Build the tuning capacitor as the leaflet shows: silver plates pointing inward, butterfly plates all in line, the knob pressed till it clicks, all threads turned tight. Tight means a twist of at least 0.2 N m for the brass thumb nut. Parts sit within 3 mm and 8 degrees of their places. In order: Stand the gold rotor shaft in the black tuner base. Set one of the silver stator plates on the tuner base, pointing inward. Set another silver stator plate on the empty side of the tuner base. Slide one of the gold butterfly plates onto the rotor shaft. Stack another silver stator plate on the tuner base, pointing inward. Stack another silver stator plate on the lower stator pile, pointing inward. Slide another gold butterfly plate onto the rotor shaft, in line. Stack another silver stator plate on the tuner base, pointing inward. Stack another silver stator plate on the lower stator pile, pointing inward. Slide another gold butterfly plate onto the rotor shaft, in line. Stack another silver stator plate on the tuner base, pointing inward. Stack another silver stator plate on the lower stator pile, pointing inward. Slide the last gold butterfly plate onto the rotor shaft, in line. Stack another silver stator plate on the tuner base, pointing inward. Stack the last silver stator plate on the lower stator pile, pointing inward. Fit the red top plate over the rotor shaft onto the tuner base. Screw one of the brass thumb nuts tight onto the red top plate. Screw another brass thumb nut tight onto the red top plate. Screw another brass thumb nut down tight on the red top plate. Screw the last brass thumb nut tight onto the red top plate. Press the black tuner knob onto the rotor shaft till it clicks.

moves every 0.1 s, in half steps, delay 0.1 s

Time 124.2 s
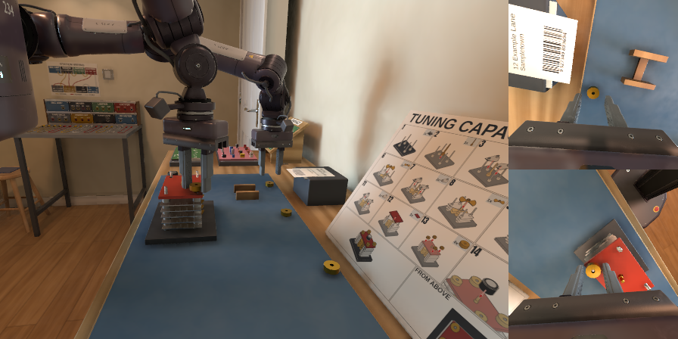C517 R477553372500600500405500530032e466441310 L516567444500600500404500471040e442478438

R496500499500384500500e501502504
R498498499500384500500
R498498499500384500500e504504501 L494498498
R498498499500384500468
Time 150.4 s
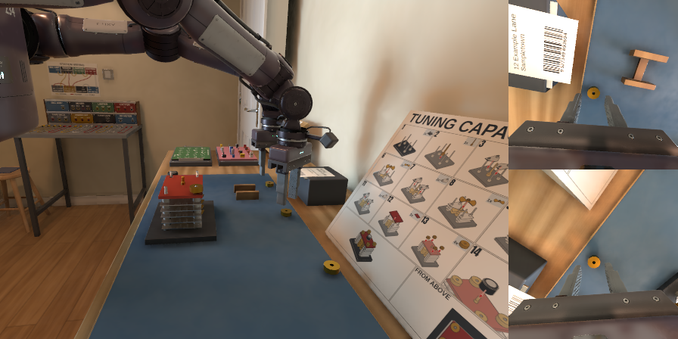C517 R524567396499600500440500420041e467474345 L517567444500600500404500471040e442478439

hold
R498516495501502498500
R498534493
R496536492
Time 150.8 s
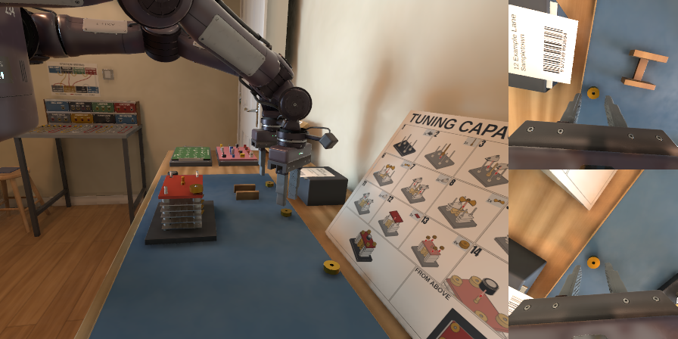C517 R524569396500600500440500420041e468474345 L517567444500600500404500471040e442478439

R498526495
R495518496
R494508498500500500460
R497502497
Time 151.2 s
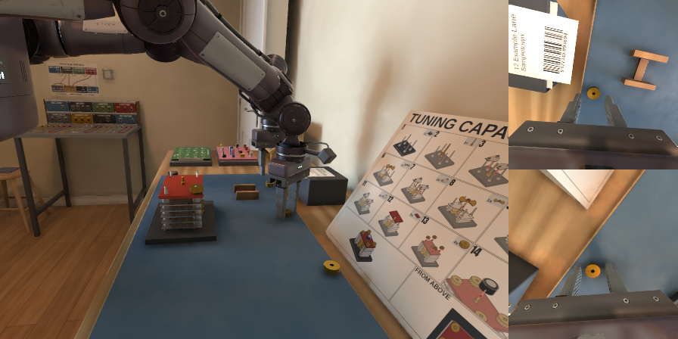C517 R524576396500600500440500420041e468479345 L517567444500600500404500471040e442478439

hold
hold
hold
hold
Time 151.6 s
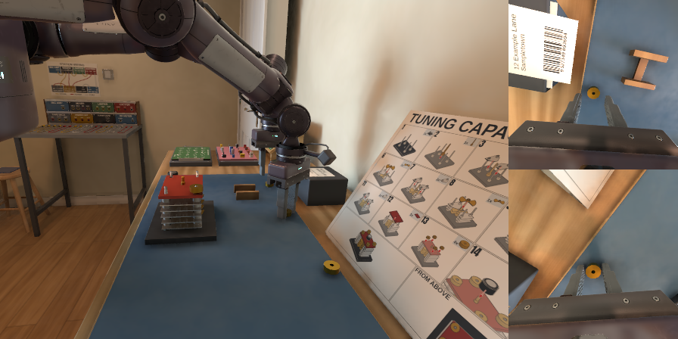C517 R524576396500600500440500420025e468479346 L517567444500600500404500471040e442478439

R495494496
R491480495500498500500
R485458495501494498500
R465426496501486498500
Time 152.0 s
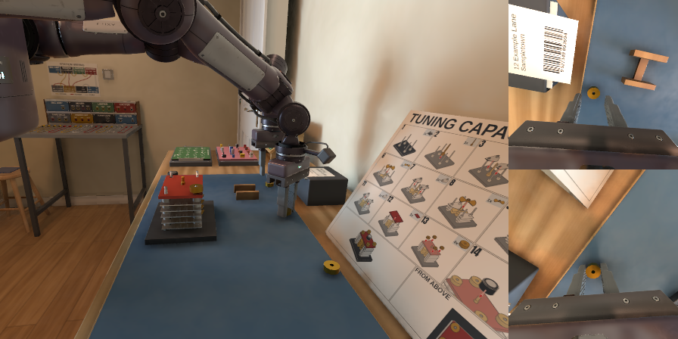C517 R524574396500600500440500420024e468478345 L517567444500600500404500471040e442478439

R443400494500476500500
R417400495499464502500
R395418496499454502500
R384450497497446501500
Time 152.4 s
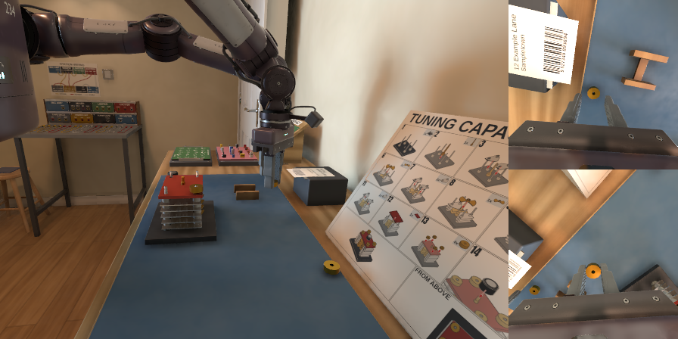C517 R512556396501600501456501410024e468458336 L517567444500600500404500471040e442478439

R382478498499444502500
R384494497499448502500
R395498496499452502500
R413498499500460500500
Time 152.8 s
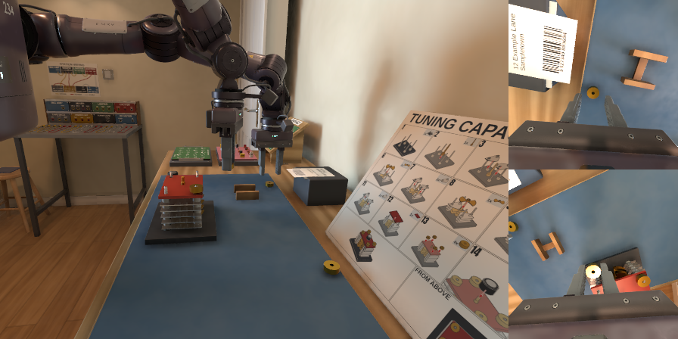C517 R484549395501600500500500400024e463443329 L516567444500600500404500471040e442478438

R437498498500472500500
R465500498499484502500
R485500499499492502500
hold
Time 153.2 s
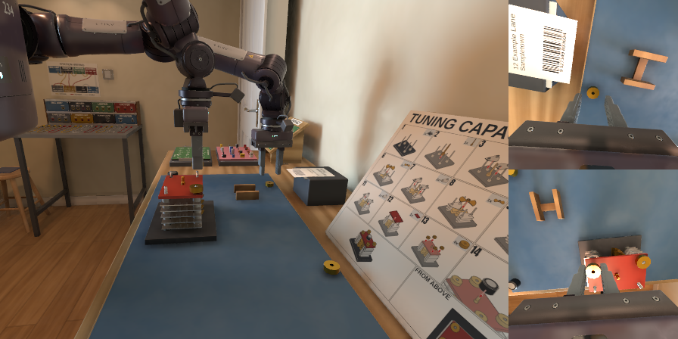C517 R473549395501600500518500402024e461441329 L516567444500600500404500471040e442478438

R497498497
R497498497
hold
hold
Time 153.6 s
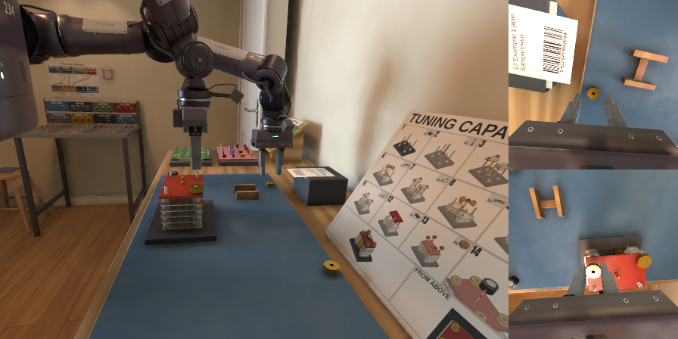C517 R472549395500600500519500402024e461441329 L517567444500600500404500471040e442478438

hold
R501500498
hold
R500498500
hold
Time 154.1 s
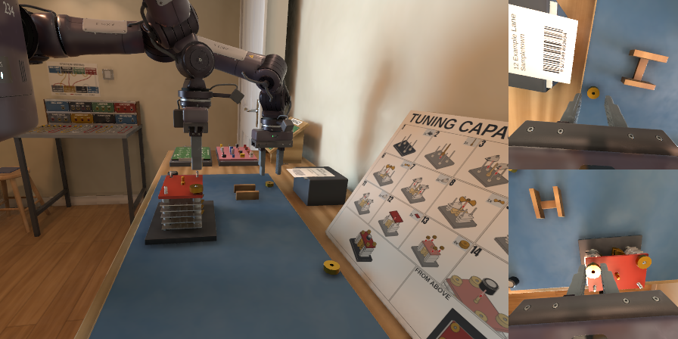C517 R473549395500600500519500402024e461441329 L517567444500600500404500471040e442478438

hold
hold
R497500497
R497504497
R497506497
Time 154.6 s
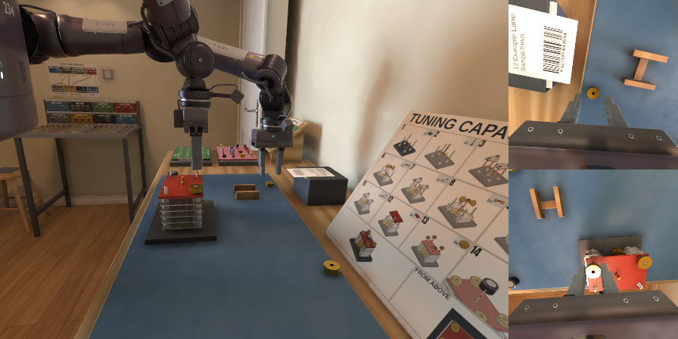C517 R473550396500600500519500402024e461441330 L516567444500600500404500471040e442478438

R499506497
R498508499
R498508499
R499508497
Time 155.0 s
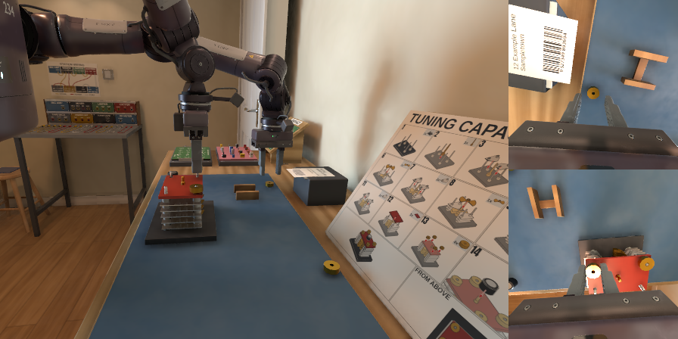C517 R472551396500600500519500402024e461442330 L517567444500600500404500471040e442478438

R499510497
hold
R497502497
hold
